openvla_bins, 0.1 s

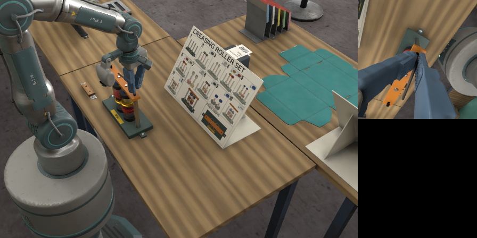R -162 -108 1358, 0 71 70, -71 50 -50, 4. Base. Camera 1111, 0 -70 -71

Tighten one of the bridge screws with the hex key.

128 129 128 129 100 99 0 128 128 128
